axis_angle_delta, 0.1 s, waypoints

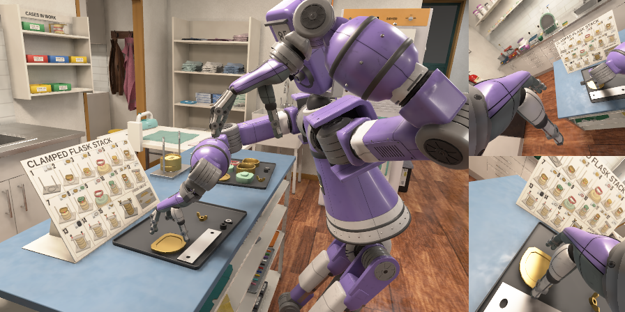R 501 145 47, 0 0 -100, 92 -38 0, 96, tips 15 -9 124, 24 103 125, 6 103 125, -10 40 66. L 300 376 407, 0 0 -100, -100 0 0, 96, tips 15 12 123, 21 -106 124, 4 -106 125, -13 -107 122. Base. Camera 321 999 536, 0 -96 -28, -100 -2 4

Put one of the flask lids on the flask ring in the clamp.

right position: 0.2 -0.1 -2.2; rotation: 0.26 -0.63 0.74 0.3; thumb: 0.0 0.1 0.0; index: 0.0 -0.1 0.0; middle: 0.0 -0.1 0.0; ring: 0.0 0.0 0.0
left position: 0.1 0.0 0.1; rotation: 0.42 0.39 -0.82 0.1
base: 0.0 0.0 0.0
